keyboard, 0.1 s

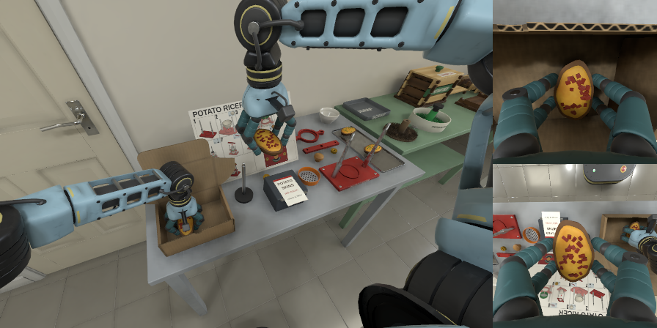R 44 264 347, 9 99 4, -92 10 -37, 46, tips 19 -33 131, 19 29 131, -19 29 131, -19 -31 131. L -199 583 316, -10 99 -4, -92 -11 -37, 41, tips 19 28 131, 19 -28 131, -19 -33 131, -19 29 131. Base. Head -22 44. Camera 606, 0 70 72, 100 0 0

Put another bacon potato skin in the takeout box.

R> x15 L> r1 x14 thumb 0 3 0 index 0 -3 1 middle 0 -2 0 ring 0 4 1
